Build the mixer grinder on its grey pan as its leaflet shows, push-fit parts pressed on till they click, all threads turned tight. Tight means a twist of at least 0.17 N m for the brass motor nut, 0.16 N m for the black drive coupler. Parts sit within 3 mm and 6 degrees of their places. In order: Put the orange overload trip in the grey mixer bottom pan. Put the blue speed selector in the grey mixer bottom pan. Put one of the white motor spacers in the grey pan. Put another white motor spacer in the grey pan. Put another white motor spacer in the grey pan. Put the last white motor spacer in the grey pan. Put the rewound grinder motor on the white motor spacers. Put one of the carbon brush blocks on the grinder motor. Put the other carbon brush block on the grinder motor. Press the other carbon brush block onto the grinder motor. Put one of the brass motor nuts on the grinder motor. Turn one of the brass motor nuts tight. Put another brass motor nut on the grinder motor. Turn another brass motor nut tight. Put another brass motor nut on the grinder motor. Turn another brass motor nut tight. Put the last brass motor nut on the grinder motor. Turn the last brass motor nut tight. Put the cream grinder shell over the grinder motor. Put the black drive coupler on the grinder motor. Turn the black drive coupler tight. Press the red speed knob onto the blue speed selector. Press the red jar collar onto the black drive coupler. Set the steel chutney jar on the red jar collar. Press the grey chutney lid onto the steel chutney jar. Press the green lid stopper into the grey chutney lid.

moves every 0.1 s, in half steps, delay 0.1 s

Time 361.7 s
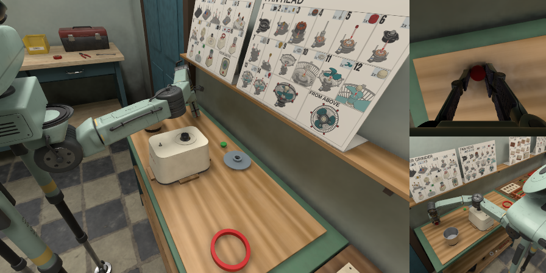C536 R488644512526596509532500405032e471582416

R494486498
R488470490
R479456460500504500500
R473450427500510500500
R468448402499514502500
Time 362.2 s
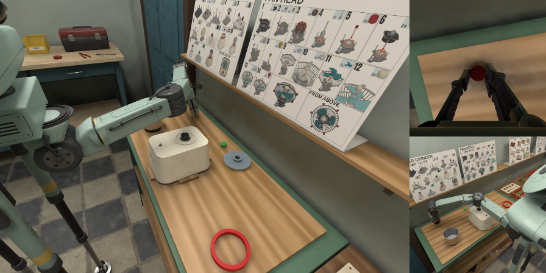C536 R486638509526596509531500405031e473578413

R464448388499516504500
R462450379497518503500
R463450377497520503500
R463452377497520503500e515466406
R463454375497520503500
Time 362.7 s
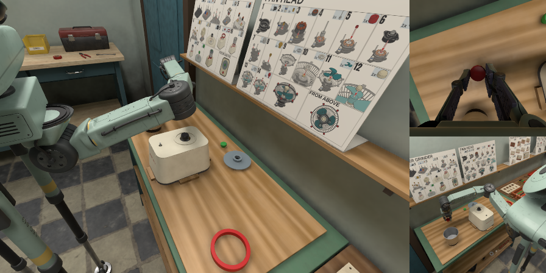C536 R477625480527596506517501402031e481566389

R463456375497522501500
R463456375497522501500
R463458375497520501500
R465458372497522501500
R465462372497522501500e478482397
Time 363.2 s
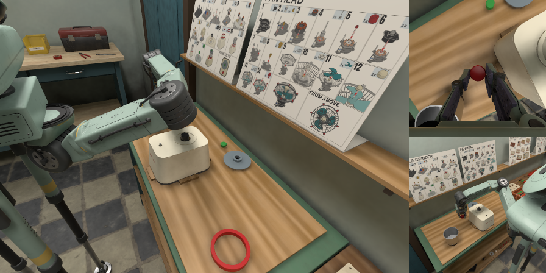C536 R467612444528596501498502400031e480555356

R467466372497520503500e475494394
R469472371496518501500e469500390
R471476372496518501500
R472484380497516501500
R479490399497514501500
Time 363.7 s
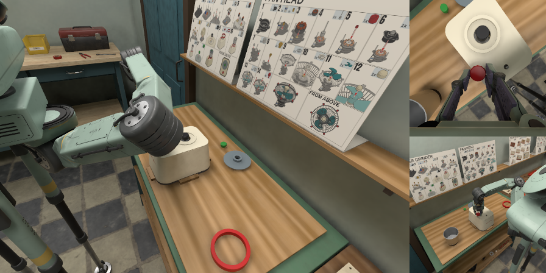C536 R460605414528596496483501402031e474555333

R487498440
R496506478497504501500
hold
R500504500
hold
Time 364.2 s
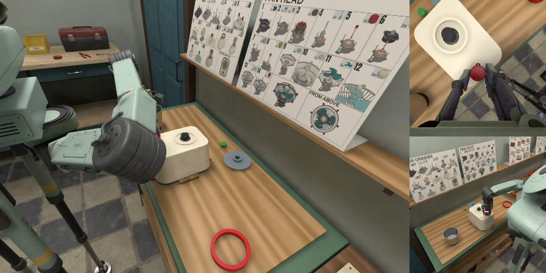C536 R457605401527596493476500403031e469558320

hold
hold
R509504499
R513508498
R516512497
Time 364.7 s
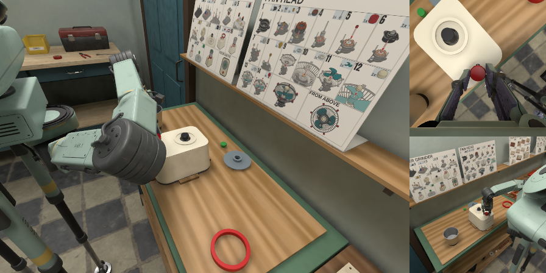C536 R458605400527596493476500403031e469558319

R516510497
R511512497
R504514499
R500518500
R500520500e508514500
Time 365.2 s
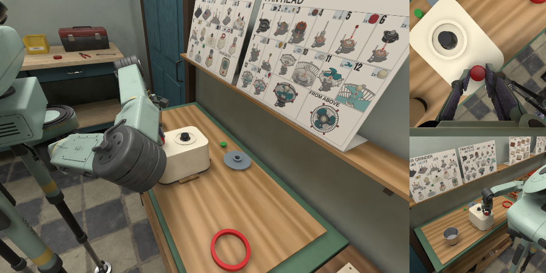C536 R460609400527596493476500403031e469561318

R500516500
hold
hold
R500502500500500500510
R500502500500500500506
hold
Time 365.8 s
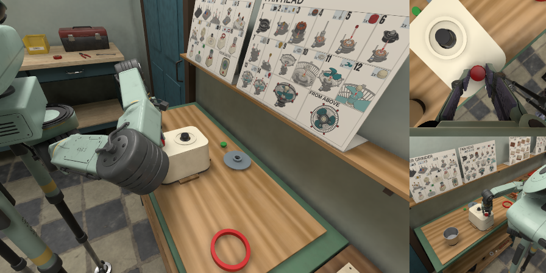C536 R460611400527596493476500403032e470563318

hold
R500496500
R500488500
R500480500499500502500
R503480499503500516500e492506485
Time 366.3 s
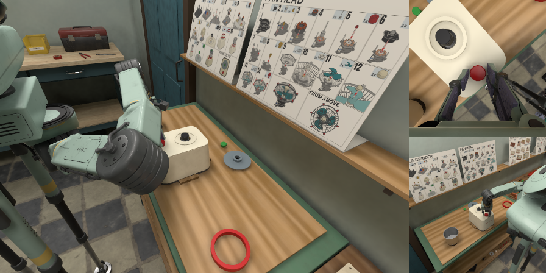C536 R460609400527596493476500403038e470562318

R504488499508500530500e482508469
R509494499510500537500e487522469
R507496498510500535500e487518475
R504502499507500523500e485504481
R500504500e485486489
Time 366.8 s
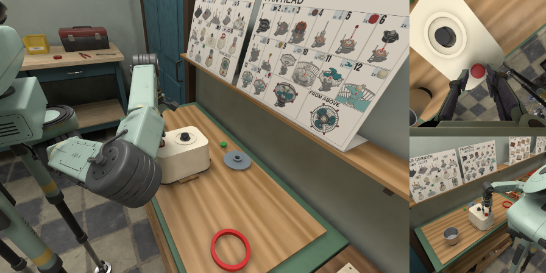C536 R462607399501600500476500403038e466565311

R498504499
R500502500
hold
hold
R500500500500500500481
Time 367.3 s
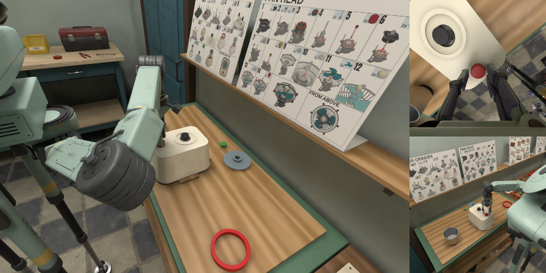C536 R462608399499600500476500403038e465564311

hold
hold
hold
hold
hold
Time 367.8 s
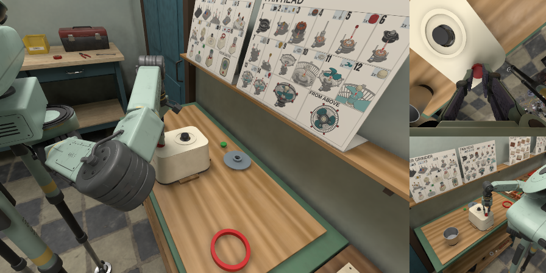C536 R462608399499600500476500403019e465564311

hold
R500504500
R500508500
hold
R500504500
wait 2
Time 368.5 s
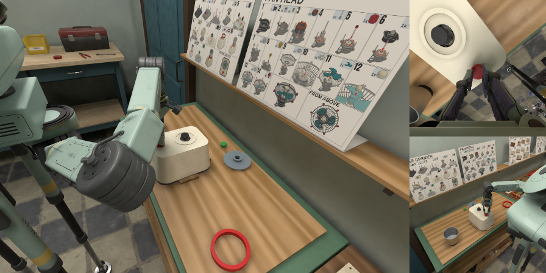C536 R462609399500600500476500403019e465564311

R500510500
R500516500
R500520500
R500524500
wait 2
R500516500
R500510500
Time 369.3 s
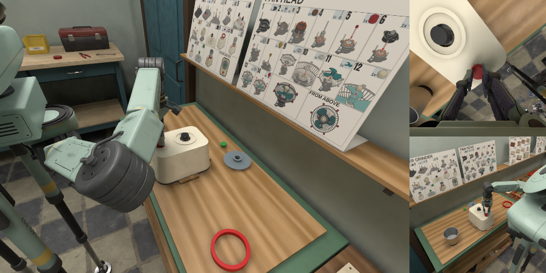C536 R462609399500600500476500403019e465564311

R500506500
R500504500
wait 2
R500492500500500500540
R504482495500500500540
R524480470500500500540
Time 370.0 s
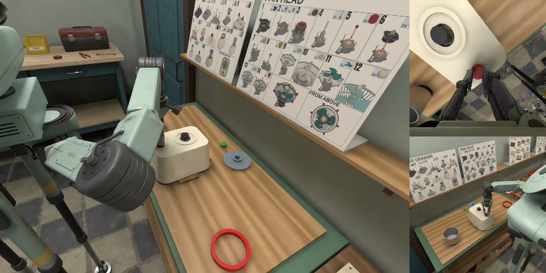C536 R462608399499600500476500403020e465564311

R548490442500500500540
R566506416500500500540e440518429
R575520402500498500540e422504427
R576530398501498498540e422506436
R578538399501498498540e436520449
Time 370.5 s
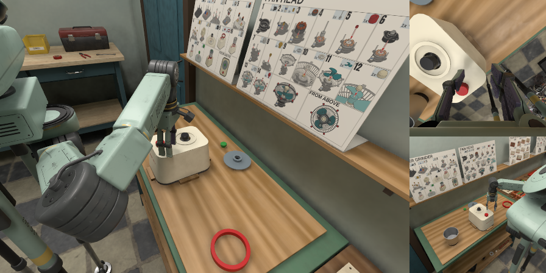C536 R474608384499600501477500403059e454567298

R580546397499498497540e442512459
R580548399498498499540e454516467
R577550400499498497534
R578552399499498497500
R578554399
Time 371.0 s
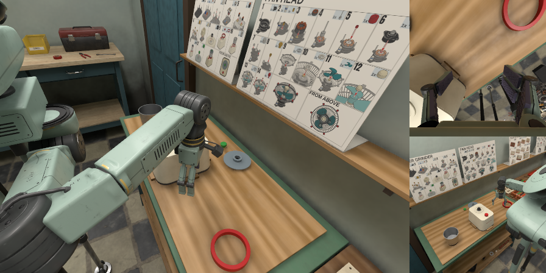C536 R497620355499600501479501402108e439575286

R577554400498498499500
R576554404
R575554406497498497500
R568550416497498497500
R555542431
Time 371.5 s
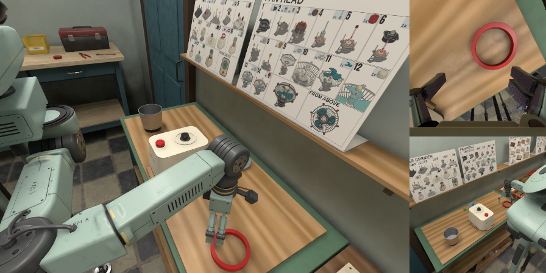C536 R515633332499600501480501402120e439582284

R534528458
R515516486
hold
hold
hold
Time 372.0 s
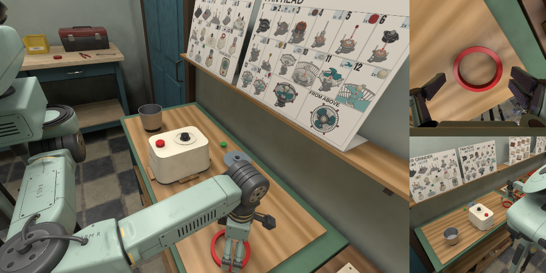C536 R523640323500600500481500402120e441585285

hold
R497514501
R496528501
R496532501
R498528499
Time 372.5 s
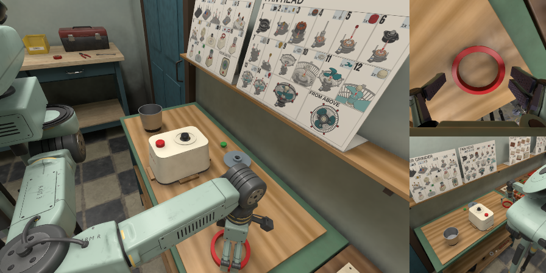C536 R522643323500600500481500402120e441587284

R500526500
R500522500
R500512500
R500504500
hold
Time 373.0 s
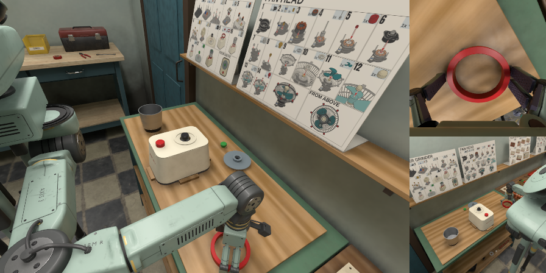C536 R522648323500600500481500402120e441589284

hold
R500500500500500500482
hold
hold
hold
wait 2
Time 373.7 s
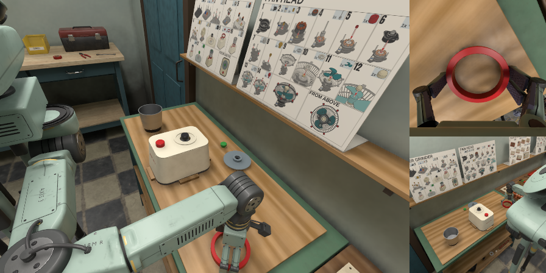C536 R522648323500600500481500402110e441589284

R500494500
R500480500
R493462517
R479446548
R467438580e508474507
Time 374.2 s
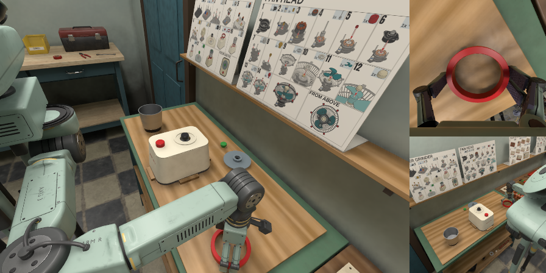C536 R521643325500600500481500402110e441586284

R459436596
R457438604
R455438610503500503500
R452438613
R452440613
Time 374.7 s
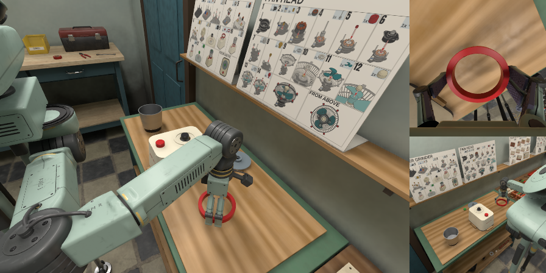C536 R511628348500600500481500402110e445578288

R451442617
R451444617
R451450617
R451454617
R447462622
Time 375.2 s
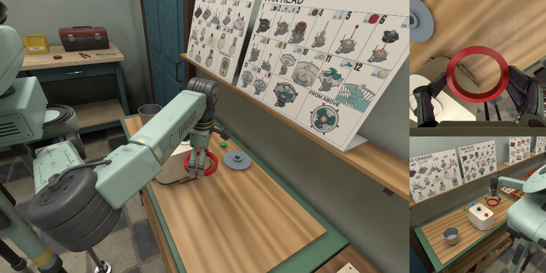C536 R498613377500600500480500402110e455566299

R449474618e551466572
R451488610502498501500e548474576
R456500601500498500500e546482575
R467508573e543506557
R484510537e531524529
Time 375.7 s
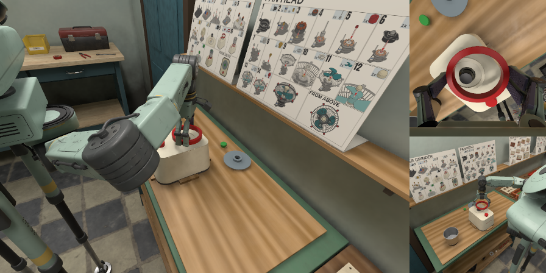C536 R485608407500600499481499402110e468557319

R498510508e515526505
Re505516497
R500502500
hold
hold
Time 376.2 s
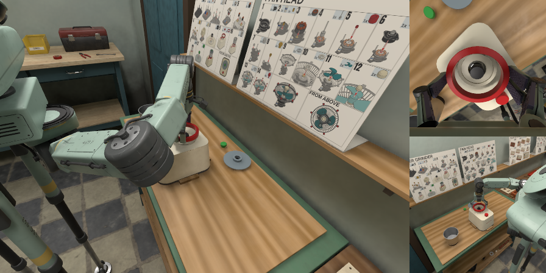C536 R482610411500600500481500402110e472561322

hold
R504512499
R506524500
R504524501
R500514500
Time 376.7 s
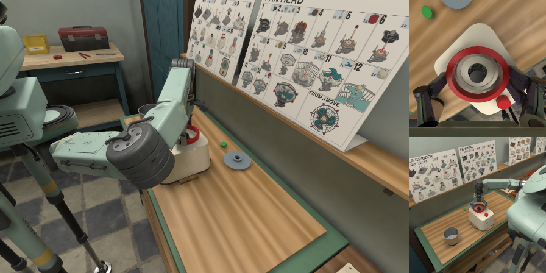C536 R483613411500600500481500402110e472562322

R500512500
R500514500
hold
R500504500
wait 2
R500504500500500500510
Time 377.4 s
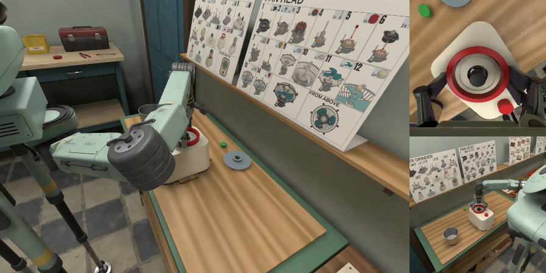C536 R483615411500600500481500402110e473564322

R500504500500500500507
hold
R500500500
R500492500
R500480500
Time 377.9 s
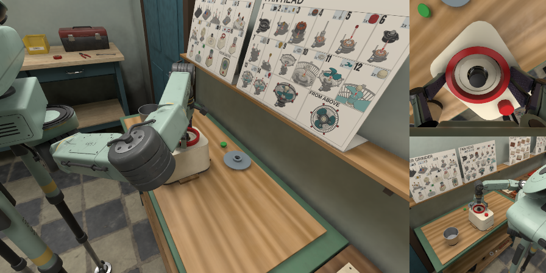C536 R483616411500600500481500402117e473564322

R500472500
R500476500
R501486498
hold
hold
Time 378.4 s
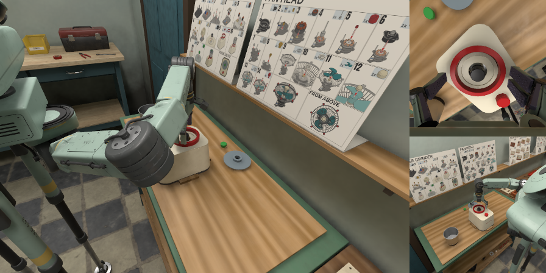C536 R483611411500600500481500402117e472561322

hold
R500500500500500500477
hold
hold
hold
hold
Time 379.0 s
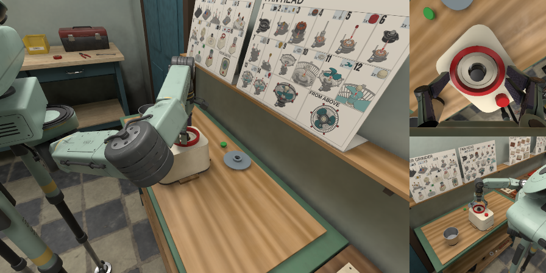C536 R483611411500600500481500402105e472561322

hold
R500502500500500500497
R500504500
hold
hold
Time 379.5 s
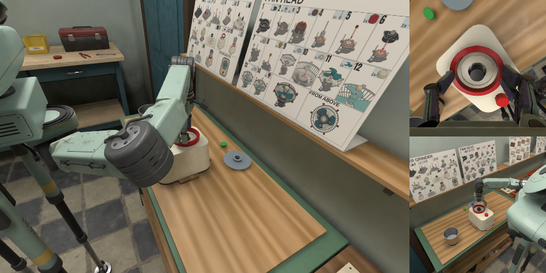C536 R483610411500600500481500402093e472561322

hold
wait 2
R499512502
R499516502
R500522500
R500524500
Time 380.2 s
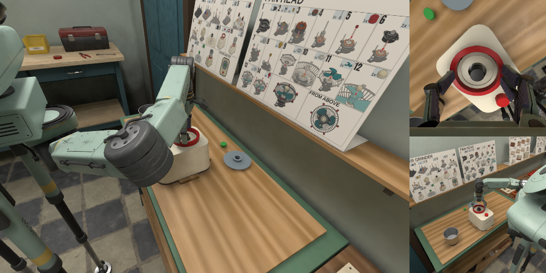C536 R483611411500600500481500402094e472561323

R502524501500500500496
R502522501500500500508
R502516501
R500510500
R500506500
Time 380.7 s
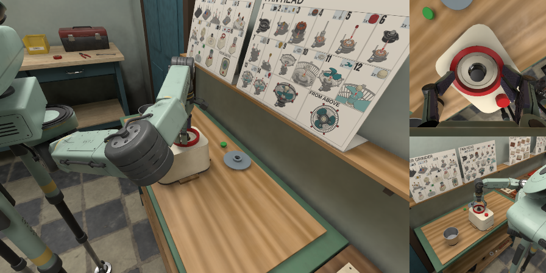C536 R483611411500600499481499402095e472561323

R500504500
hold
R502504501500500500490
hold
hold
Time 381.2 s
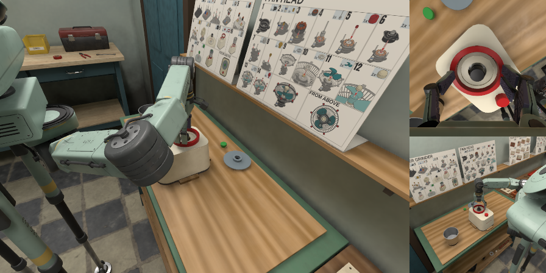C536 R483611411500600500481500402092e472561323

R500506500500500500503
hold
hold
hold
R500500500
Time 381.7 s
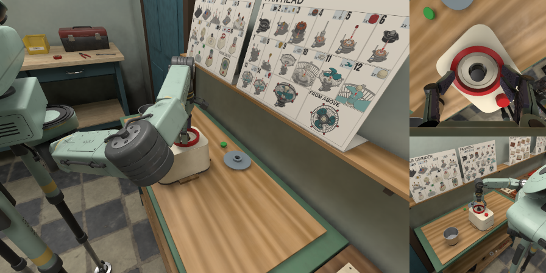C536 R483611411500600500482500402093e472561323

hold
hold
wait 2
R500498500500500500526
R500488500
R497480503
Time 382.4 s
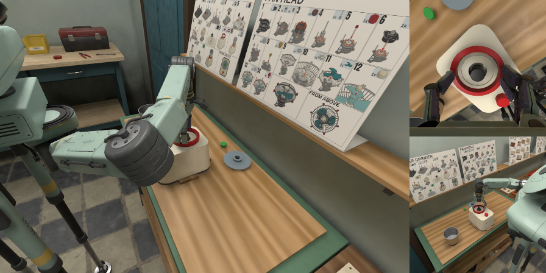C536 R483611411500600500482500402094e472561323

R482482526
R462490553
R445498575e525484568
R437504587e540508586
R427510599e540508600
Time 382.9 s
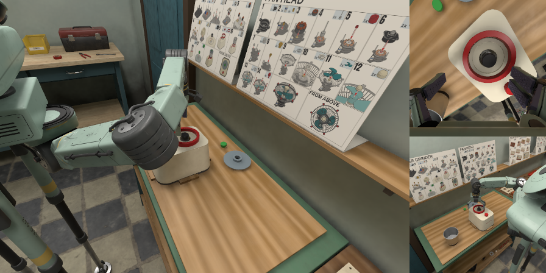C536 R474607423500600499481499402120e477558337

R426512603e531502610
R421512605e529514622
R424512604e521514622
R424516602e504502621
R424516604502500501500e493498622
